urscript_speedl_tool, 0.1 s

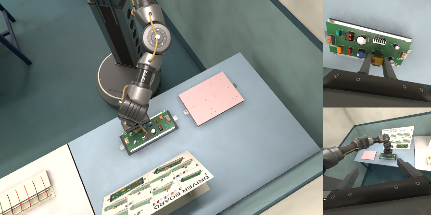R -443 425 586, 68 56 -47, -61 9 -79, 110. L -168 964 272, 0 100 1, -88 0 -47, 31. Camera 1037, -7 93 36, 100 7 0

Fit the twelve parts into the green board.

speedl(in_tool([0.000, 0.000, 0.000, 0.00, 0.00, 0.00]), a=5) # right
rq_move(0) # right
speedl(in_tool([0.000, 0.000, 0.000, 0.00, 0.00, 0.00]), a=5) # left
rq_move(206) # left
